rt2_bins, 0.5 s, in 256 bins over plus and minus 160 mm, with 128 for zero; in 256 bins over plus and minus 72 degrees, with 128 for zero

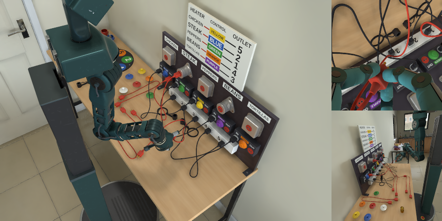R 329 -76 202, 62 45 -64, 33 59 74, 13, tips 0 -20 151, 2 1 149, -19 11 151. Base. Camera -110 -804 1308, 33 59 -73, 88 -48 1

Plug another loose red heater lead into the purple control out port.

0 189 85 136 165 131 80 255 128 128 128 128 128 128 129 127 127 128 128 128
